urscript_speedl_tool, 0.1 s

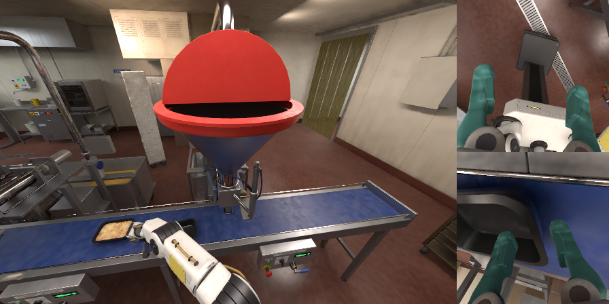R -373 838 499, 28 90 34, -88 38 -29, 34. L -541 334 89, 0 100 0, 60 0 80, 72. Camera 1781, 0 49 87, 100 0 0

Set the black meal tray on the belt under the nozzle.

speedl(in_tool([-0.008, -0.002, 0.084, 0.00, 0.00, 0.00]), a=5) # right
rq_move(135) # right
speedl(in_tool([0.003, 0.003, 0.000, 0.00, 0.00, 0.00]), a=5) # left
rq_move(0) # left
